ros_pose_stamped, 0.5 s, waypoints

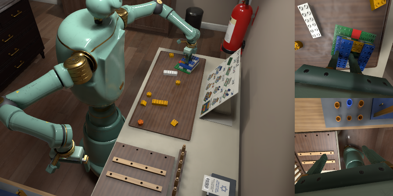R 158 -562 225, 0 0 -100, -99 -17 0, 110. L 471 469 83, 0 1 -100, 32 95 1, 31. Base. Camera 547 -927 1091, -18 68 -72, 96 28 2
right_pose: {position: {x: 0.1578, y: -0.5623, z: 0.2250}, orientation: {x: -0.765, y: 0.643, z: -0.002, w: 0.001}}
right_gripper: {position: 0.1100}
left_pose: {position: {x: 0.4709, y: 0.4695, z: 0.0833}, orientation: {x: -0.160, y: -0.987, z: -0.007, w: 0.001}}
left_gripper: {position: 0.0309}
base: {forward: 0.0000, left: 0.0000, turn_left: 0.000}

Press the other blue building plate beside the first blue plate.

right_pose: {position: {x: 0.1578, y: -0.5628, z: 0.2256}, orientation: {x: -0.765, y: 0.643, z: -0.002, w: 0.001}}
left_pose: {position: {x: 0.4705, y: 0.4695, z: 0.0830}, orientation: {x: -0.163, y: -0.987, z: -0.006, w: 0.002}}
left_gripper: {position: 0.0439}
base: {forward: 0.0003, left: -0.0001, turn_left: 0.000}
